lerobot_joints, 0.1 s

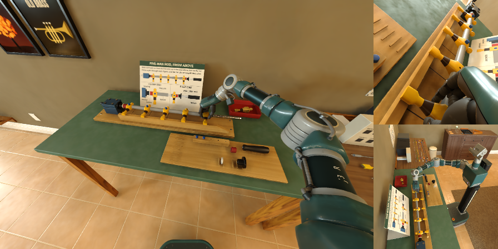R joints 86 32 -88 57 119 -68 -64, 666 -110 74, 2 -1 -100, 15 99 0, 11, tips 15 29 125, 15 66 125, 6 45 62, -10 43 56, -22 42 51. Torso joints 654. Base. Head 0 44. Camera 137 -3 529, 72 0 -70, 0 -100 0
{"j1.pos": 85.8, "j2.pos": 31.9, "j3.pos": -87.6, "j4.pos": 56.7, "j5.pos": 118.6, "j6.pos": -68.2, "j7.pos": -63.6, "grip.pos": 12, "thumb_x.pos": 14.7, "thumb_y.pos": 29.4, "thumb_z.pos": 124.6, "index_x.pos": 15.2, "index_y.pos": 66.3, "index_z.pos": 125.3, "middle_x.pos": 6.1, "middle_y.pos": 44.7, "middle_z.pos": 62.5, "ring_x.pos": -9.8, "ring_y.pos": 43.4, "ring_z.pos": 55.5, "little_x.pos": -22.0, "little_y.pos": 42.1, "little_z.pos": 50.6, "t1.pos": 653.7, "forward.pos": 0.0, "left.pos": 0.0, "turn_left.pos": 0.0, "pan.pos": -0.1, "tilt.pos": 44.0}

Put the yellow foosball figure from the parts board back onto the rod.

{"j1.pos": 85.8, "j2.pos": 31.6, "j3.pos": -87.4, "j4.pos": 56.0, "j5.pos": 118.8, "j6.pos": -68.9, "j7.pos": -64.0, "grip.pos": 13, "thumb_x.pos": 14.7, "thumb_y.pos": 27.9, "thumb_z.pos": 124.6, "index_x.pos": 15.1, "index_y.pos": 68.0, "index_z.pos": 125.3, "middle_x.pos": 6.1, "middle_y.pos": 44.5, "middle_z.pos": 63.2, "ring_x.pos": -9.9, "ring_y.pos": 43.7, "ring_z.pos": 55.4, "little_x.pos": -21.6, "little_y.pos": 42.1, "little_z.pos": 50.5, "t1.pos": 653.7, "forward.pos": 0.0, "left.pos": 0.1, "turn_left.pos": 0.0, "pan.pos": -0.1, "tilt.pos": 44.0}
